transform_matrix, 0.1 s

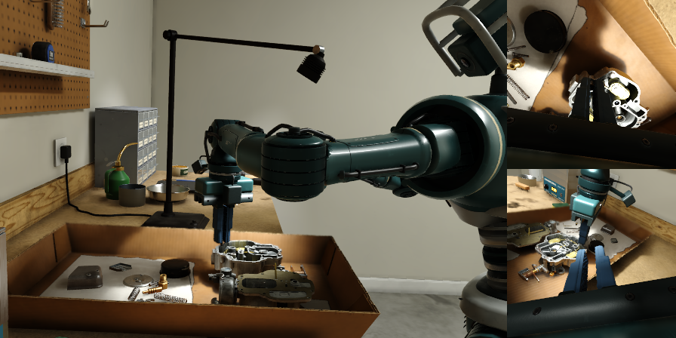R 409 217 178, 6 98 -21, 91 4 42, 12. L 406 396 85, 0 0 -100, -27 -96 0, 6. Camera -231 1007 368, 67 -73 -16, -73 -68 6
right matrix: -0.419 0.906 0.060 0.409 0.216 0.036 0.976 0.217 0.882 0.422 -0.211 0.178; gripper: 0.012
left matrix: 0.962 -0.274 -0.002 0.406 -0.274 -0.962 0.003 0.396 -0.003 -0.003 -1.000 0.085; gripper: 0.006

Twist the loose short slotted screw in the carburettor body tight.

left matrix: 0.999 0.033 -0.003 0.406 0.033 -0.999 0.002 0.396 -0.003 -0.003 -1.000 0.085; gripper: 0.012
